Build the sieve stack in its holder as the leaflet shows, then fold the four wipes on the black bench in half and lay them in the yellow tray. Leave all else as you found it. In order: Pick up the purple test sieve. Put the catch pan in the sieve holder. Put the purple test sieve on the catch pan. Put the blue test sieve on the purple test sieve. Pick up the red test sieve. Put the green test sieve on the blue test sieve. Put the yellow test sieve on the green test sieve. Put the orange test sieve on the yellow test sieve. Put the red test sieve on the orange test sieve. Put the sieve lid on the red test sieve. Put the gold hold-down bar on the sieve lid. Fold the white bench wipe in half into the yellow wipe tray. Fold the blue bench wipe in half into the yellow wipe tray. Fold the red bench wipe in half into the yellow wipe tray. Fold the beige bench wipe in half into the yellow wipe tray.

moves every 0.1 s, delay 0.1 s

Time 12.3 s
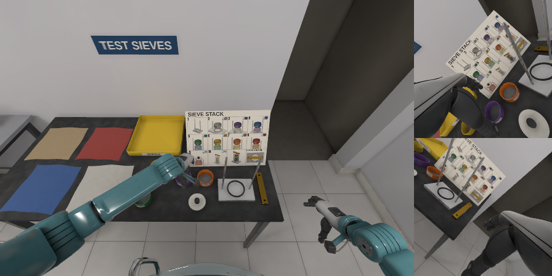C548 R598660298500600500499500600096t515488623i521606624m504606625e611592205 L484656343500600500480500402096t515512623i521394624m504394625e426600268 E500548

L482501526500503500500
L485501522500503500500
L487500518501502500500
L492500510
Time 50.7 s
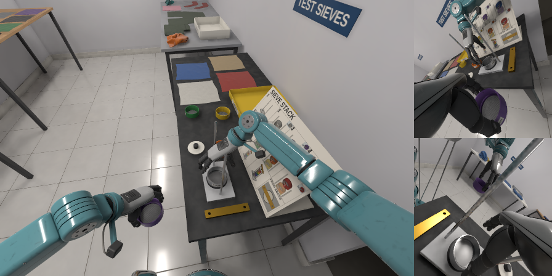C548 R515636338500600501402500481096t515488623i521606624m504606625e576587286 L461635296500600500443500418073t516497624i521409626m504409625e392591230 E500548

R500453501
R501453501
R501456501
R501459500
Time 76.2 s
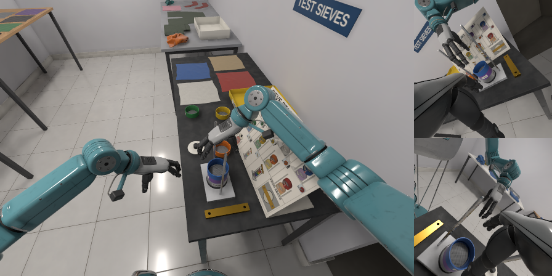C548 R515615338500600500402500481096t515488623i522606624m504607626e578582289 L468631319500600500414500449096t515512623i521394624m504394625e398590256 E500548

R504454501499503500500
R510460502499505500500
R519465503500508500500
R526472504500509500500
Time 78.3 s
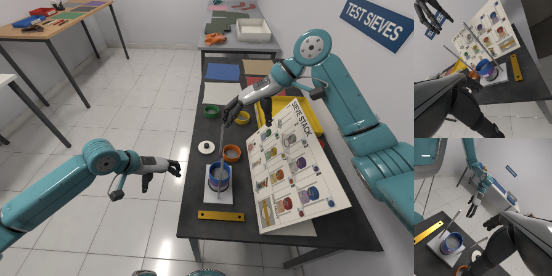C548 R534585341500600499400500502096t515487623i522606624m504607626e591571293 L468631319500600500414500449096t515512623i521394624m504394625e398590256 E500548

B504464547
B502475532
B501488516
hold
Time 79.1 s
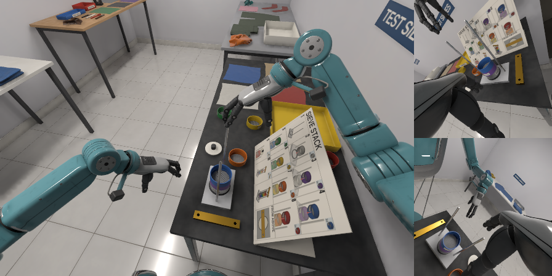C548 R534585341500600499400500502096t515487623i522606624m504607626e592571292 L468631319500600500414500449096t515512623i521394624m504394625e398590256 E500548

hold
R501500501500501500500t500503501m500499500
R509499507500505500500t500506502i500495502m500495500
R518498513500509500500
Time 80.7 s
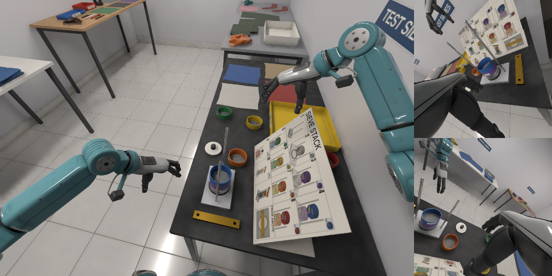C548 R564583360500600500417500555088t515496625i521599626m504599625e602567289 L468631319500600500414500449096t515512623i521394624m504394625e398590256 E500548

R526499511501515500500
R527499511501515500500
R527500511500516500500
R526500510500516500500
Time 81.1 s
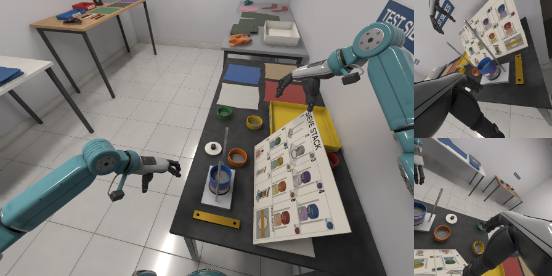C548 R574583365500600500429500570091t515494624i521600626m504599625e606566287 L468631319500600500414500449096t515512623i521394624m504394625e398590256 E500548

R526500510500517499500
R527501510500517499500
R527501510500517500500
R527501509500517500500
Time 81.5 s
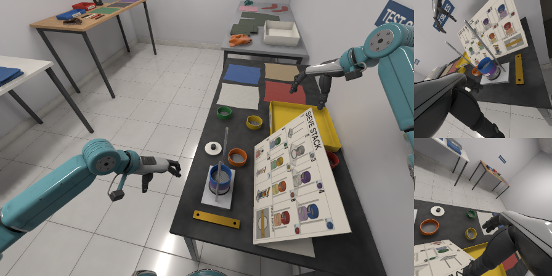C548 R587583370500600500451500587091t515494624i521600626m504599625e608564286 L468631319500600500414500449096t515512623i521394624m504394625e398590256 E500548

R528500507501517499500
R528500505501518499500
R528501502500518500500
R529502500500518500500
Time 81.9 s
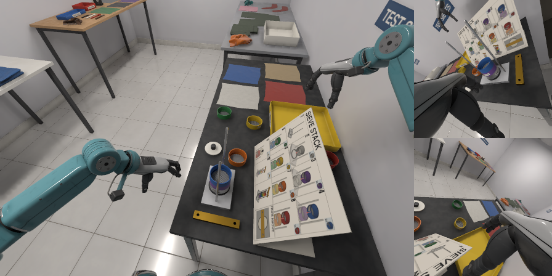C548 R599583373500600500476500597091t515494624i521600626m504599625e611563285 L468631319500600500414500449096t515512623i521394624m504394625e398590256 E500548

R531503497500517500500
R533505495500517500500
R535508494500517499500
R537511494500517499500
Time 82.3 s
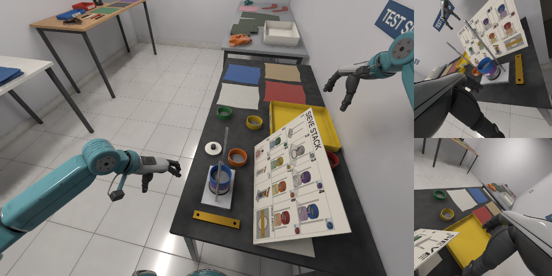C548 R611585372499600500499500600091t515494624i521600626m504599625e614564282 L468631319500600500414500449096t515512623i521394624m504394625e398590256 E500548

R536514494500517500500
R534516494500516500500
R528518494500516499500
R523519495500515499500
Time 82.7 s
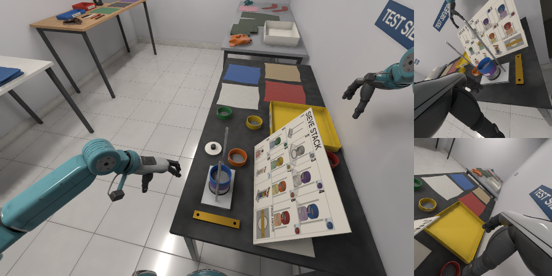C548 R628591369499600500527500596091t515494624i521600626m504599625e617565277 L468631319500600500414500449096t515512623i521394624m504394625e398590256 E500548

R519523495500513500500
R516527495500511500500
R513532495500510500500
R510536495500509499500
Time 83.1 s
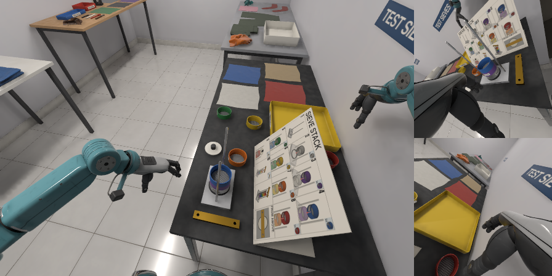C548 R636602367500600500544500590091t515494624i521600626m504599625e618568275 L468631319500600500414500449096t515512623i521394624m504394625e398590256 E500548

R508539494500508499500
R506539494500508500500
R503536496500509500500
R501533497500509500500
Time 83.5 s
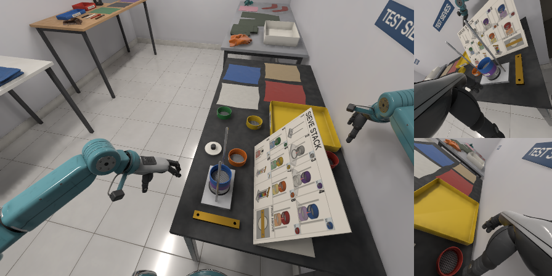C548 R639618364500600499556501583091t515494624i521600626m504599625e616574272 L468631319500600500414500449096t515512623i521394624m504394625e398590256 E500548

R499532496500509500500
R499531496501509499500
R498531496500509499500
R497530497500509500500
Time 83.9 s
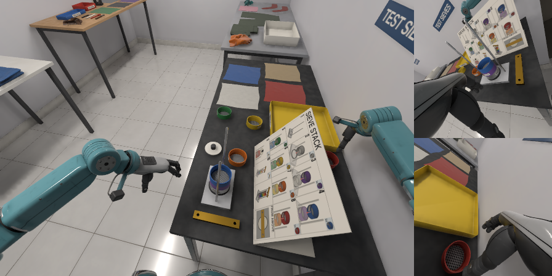C548 R639632363500600500566500575091t515494624i521600626m504599625e612579272 L468631319500600500414500449096t515512623i521394624m504394625e398590256 E500548

R496530497500508500500
R497528497500508500500
R498517498
hold
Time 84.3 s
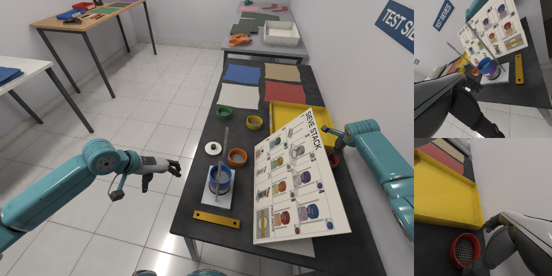C548 R638643362500600500574500567091t515494624i521600626m504599625e607583274 L468631319500600500414500449096t515512623i521394624m504394625e398590256 E500548

hold
hold
R500501500
R500504501500501500500
R500505501
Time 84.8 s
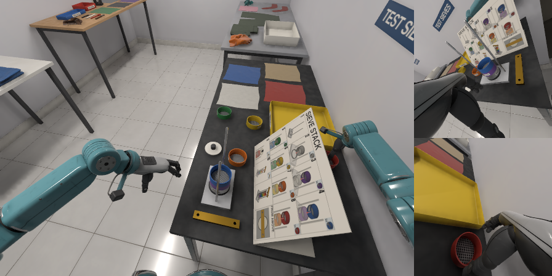C548 R638645361500600500575500566091t515494624i521600626m504599625e606583274 L468631319500600500414500449096t515512623i521394624m504394625e398590256 E500548

R500505501500501500500
R500505501
R499505502500501499500
R500506501
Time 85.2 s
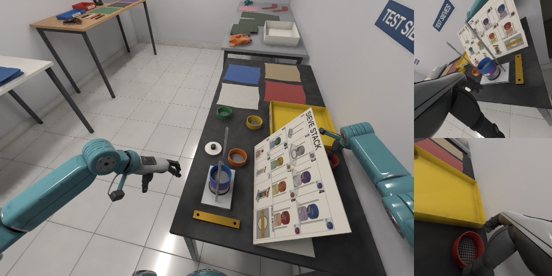C548 R637647362500600500576500565091t515494624i521600626m504599625e605583276 L468631319500600500414500449096t515512623i521394624m504394625e398590256 E500548

R500506501500501500500
R500506500
R500506501500501500500
R500506500
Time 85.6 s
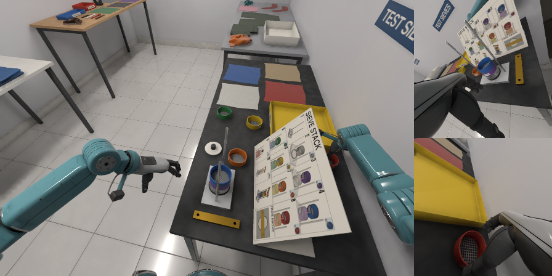C548 R637650362500600500577500564091t515494624i521600626m504599625e603583277 L468631319500600500414500449096t515512623i521394624m504394625e398590256 E500548

R500505501
R500506500
R500506500
R500506500
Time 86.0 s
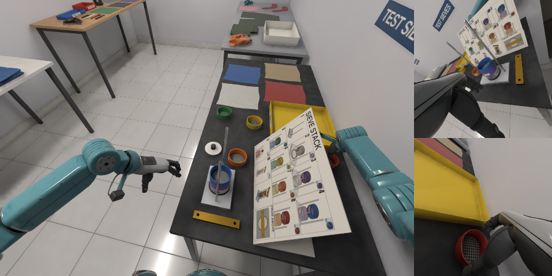C548 R637652362500600500577500563091t515494624i521600626m504599625e602582279 L468631319500600500414500449096t515512623i521394624m504394625e398590256 E500548

R500505500
R500505500
R500505500
R500506499
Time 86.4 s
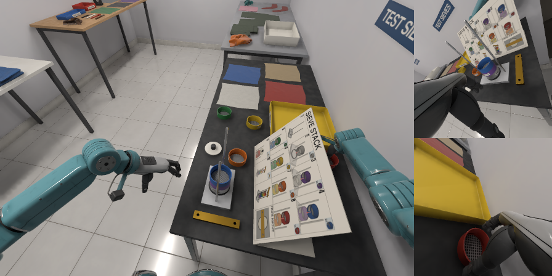C548 R637655362500600500577500563091t515494624i521600626m504599625e600582280 L468631319500600500414500449096t515512623i521394624m504394625e398590256 E500548

R500506500
R500504500
hold
hold
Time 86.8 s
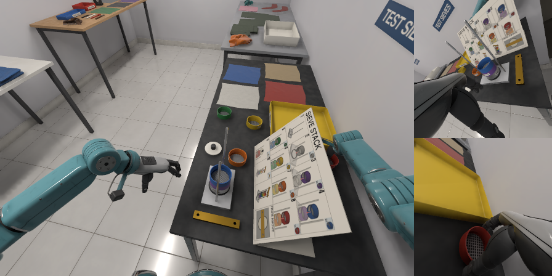C548 R637657362500600500577500564091t515494624i521600626m504599625e599581282 L468631319500600500414500449096t515512623i521394624m504394625e398590256 E500548

Rt500505500i500497500m500496500
Rt500506500i500496500m500495500
hold
Rt500505500i500497500m500495500
Rt500506500i500497500m500495500
Rt500506500i500497500m500495500
Rt500501500i500497500m500501500
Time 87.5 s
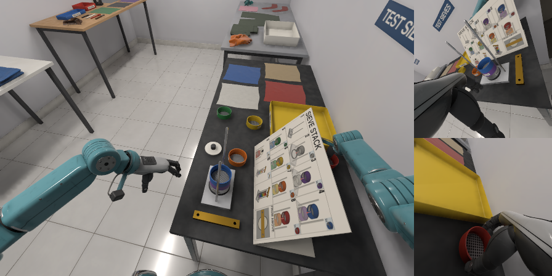C548 R637657362500600500577500563077t515502624i521594626m504593625e599581282 L468631319500600500414500449096t515512623i521394624m504394625e398590256 E500548

Rt500504500i500499500m500499500
Rt500512501i500495501m500496500
R500500501t500519500i500491501m500493500
Rt500520500i500489501m500492500
R500501500i500488500m500492499
R501499499
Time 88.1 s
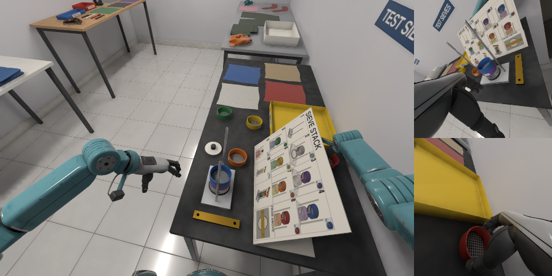C548 R637657363500600500577500564073t515505625i521593626m504593626e598581282 L468631319500600500414500449096t515512623i521394624m504394625e398590256 E500548

R500489498
R500477498501499500500t501519499i499490501
R500471498501497500500e521503480
R500470498500497500500e519498486
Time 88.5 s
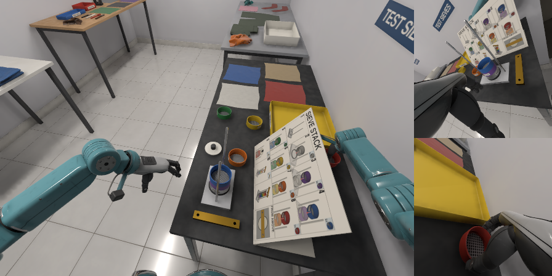C548 R637652362500600500577500564073t515504625i521592626m504592625e602583277 L468631319500600500414500449096t515512623i521394624m504394625e398590256 E500548

R500470500499495501500
R501469501500492501500
R503468502500490500500
R503468503500490500500
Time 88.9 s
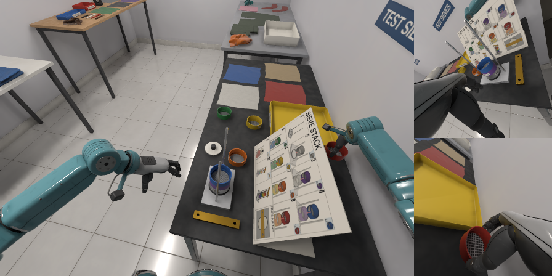C548 R638639362500600500572500570073t515505625i521593626m504593625e610582272 L468631319500600500414500449096t515512623i521394624m504394625e398590256 E500548

R503465504500490500500
R503464504500490500500
R501462504500490501500
R499460505500490501500
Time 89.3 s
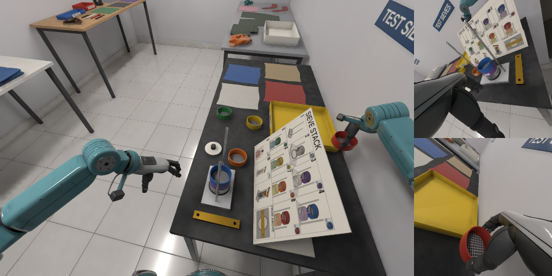C548 R639624363501600501560499580073t515505625i521593626m504593625e615577271 L468631319500600500414500449096t515512623i521394624m504394625e398590256 E500548

R495458506500491500500
R492456507500491500500
R490457507499490500500
R487460507499490500500
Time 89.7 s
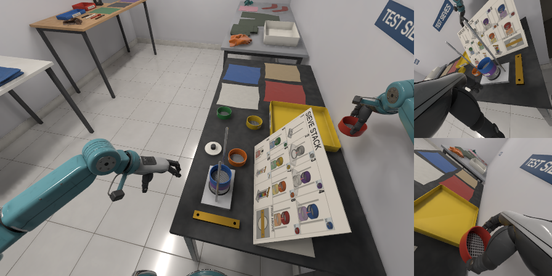C548 R637606366500600501548499588073t515505625i521593626m504593625e618571273 L468631319500600500414500449096t515512623i521394624m504394625e398590256 E500548

R483466506500489500500
R478472505500488500500
R470475506500486500500
R462477507500485501500
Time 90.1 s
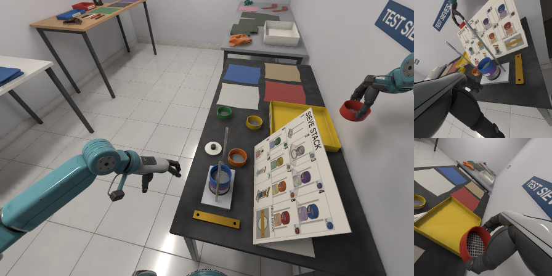C548 R630591368501600500533500594073t515505625i521593626m504593625e618566277 L468631319500600500414500449096t515512623i521394624m504394625e398590256 E500548

R456481507500485501500
R454485506500485500500
R456490505500486500500
R459495504500488500500e492499508
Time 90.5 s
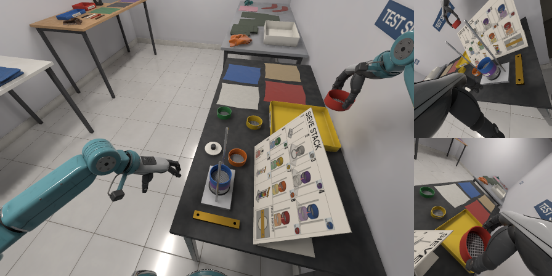C548 R612582371500600500511500599073t515505625i521593626m504593625e614564281 L468631319500600500414500449096t515512623i521394624m504394625e398590256 E500548

R462499500500490501500
R463500496500490501500
R464500493500491500500
R464500491500491500500
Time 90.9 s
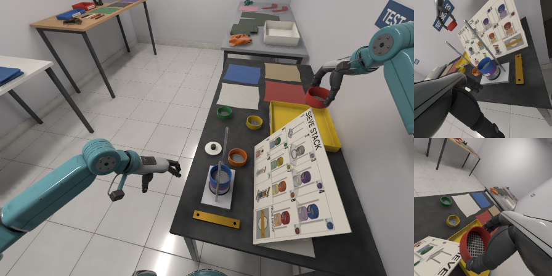C548 R595581371500600501494499600073t515505625i521593626m504593625e611565284 L468631319500600500414500449096t515512623i521394624m504394625e398590256 E500548

R466500488499491500500
R467500486499492501500
R468500484500493501500
R469500482500493500500
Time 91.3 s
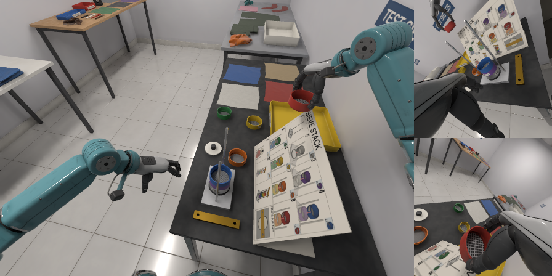C548 R580581366500600500482500598073t515505625i521593626m504593625e609568284 L468631319500600500414500449096t515512623i521394624m504394625e398590256 E500548

R470500482500492500500
R471500481499492500500
R472501480499493500500
R473500480500494500500t499518499i500488501m501492500
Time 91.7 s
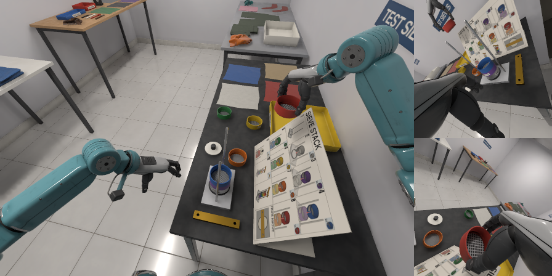C548 R567581358500600501471500596073t515505625i521593626m504593625e607571283 L468631319500600500414500449096t515512623i521394624m504394625e398590256 E500548

R473500480500494501500
R476500480499494501500
R485500487499496500500
hold
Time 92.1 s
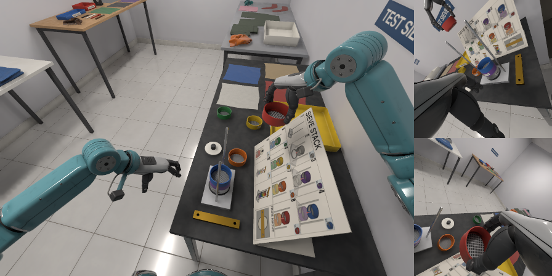C548 R556581349500600500462500593073t514505625i521593626m505593625e605574283 L468631319500600500414500449096t515512623i521394624m504394625e398590256 E500548

hold
Rt502518499i499489500
B500501499
B499504495
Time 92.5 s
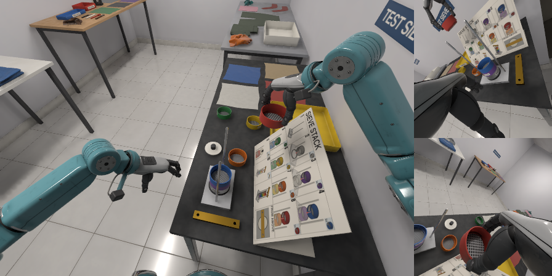C548 R554581348500600500461500592073t514505625i521592626m505593625e605574283 L468631319500600500414500449096t515512623i521394624m504394625e398590256 E500548

B498511487
B497519477
B496526468
B495533459
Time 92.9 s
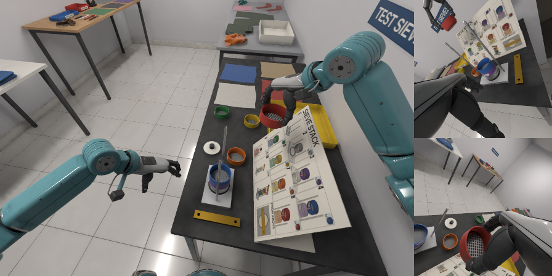C548 R554581348500600500461500592073t515504624i521592626m505592625e604574283 L468631319500600500414500449096t515512623i521394624m504394625e398590256 E500548

B495540451
B495546444
B494551437
B493555432
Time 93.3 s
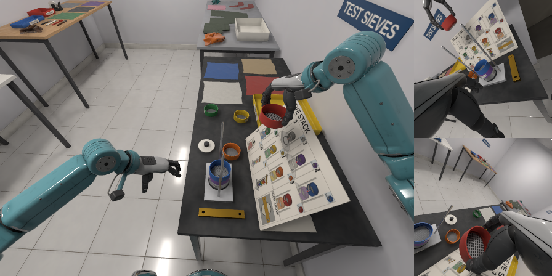C548 R554581348500600500461500592073t515504624i521592626m505592625e605574283 L468631319500600500414500449096t515512623i521394624m504394625e398590256 E500548

B493559428
B494562424
B494563422
B493564421
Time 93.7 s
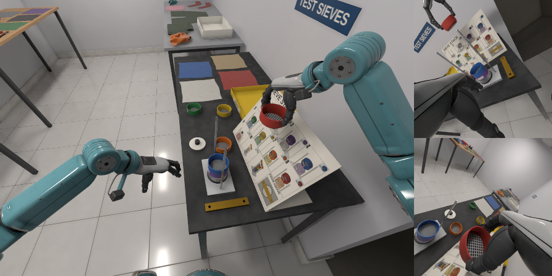C548 R554581348500600500461500592073t515504624i521592626m505592625e605574283 L468631319500600500414500449096t515512623i521394624m504394625e398590257 E500548

B493564422
B493562423
B494560425
B494558428
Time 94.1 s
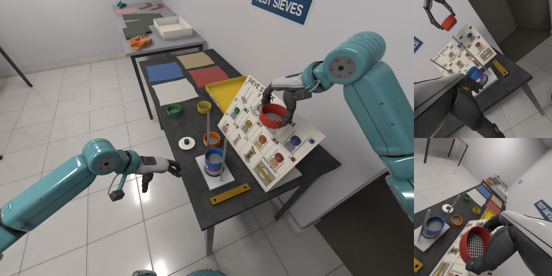C548 R554581348500600500461500592073t515504624i521592626m505592625e605574283 L468631319500600500414500449096t515512623i521394624m504394625e398590257 E500548

B494554433
B494549439
B494544446
B495538454
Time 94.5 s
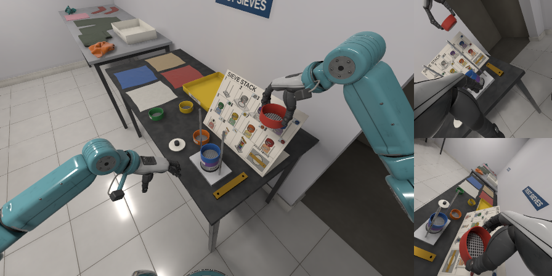C548 R554581348500600500461500592073t515504624i521592626m505592625e605574283 L468631319500600500414500449096t515512623i521394624m504394625e398590257 E500548

B496531462
B496524470
B497516479
B499509489
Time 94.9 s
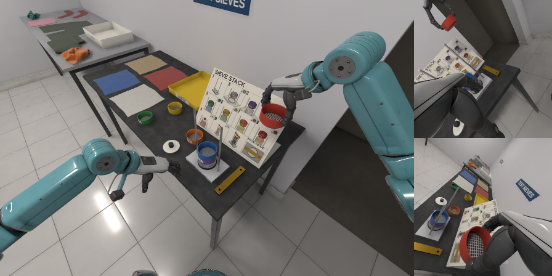C548 R554581348500600500461500592073t515504624i521592626m505592625e605574283 L468631319500600500414500449096t515512623i521394624m504394625e398590256 E500548

B500504495
B502506494
B504514487
B506523479
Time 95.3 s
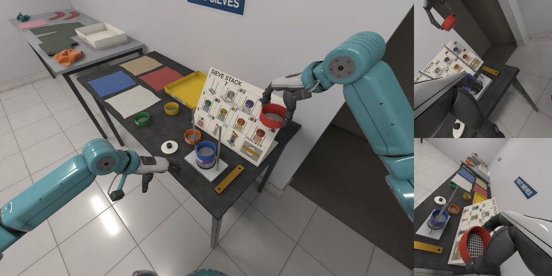C548 R554581348500600500461500592073t515504624i521592626m505592625e605574283 L468631319500600500414500449096t515512623i521394624m504394625e398590256 E500548

B508531472
B511538465
B514544459
B516549453
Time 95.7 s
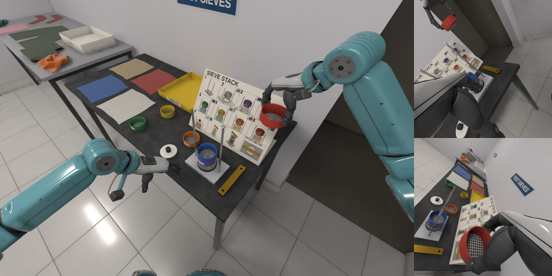C548 R554581348500600500461500592073t515504624i521592626m505592625e605574283 L468631319500600500414500449096t515512623i521394624m504394625e398590256 E500548

B517554449
Rt502519499i499489501 B518558445
B520561442
B521564439
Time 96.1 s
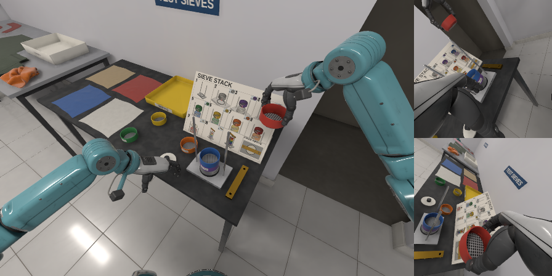C548 R554581348500600500461500592073t516504624i521592626m505592625e605574283 L468631319500600500414500449096t515512623i521394624m504394625e398590256 E500548

B522565438
B522565438
B521565439
B520564440
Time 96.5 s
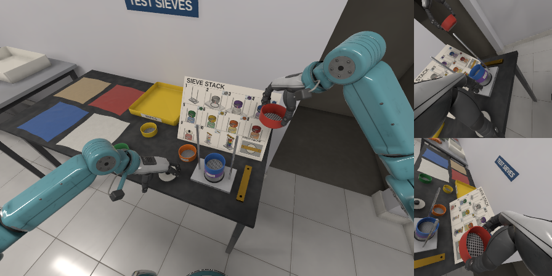C548 R554581348500600500461500592073t517505624i521593626m505592625e605574283 L468631319500600500414500449096t515512623i521394624m504394625e398590256 E500548

B520561442
B519557445
B517553449
Rt499518499 B515548454
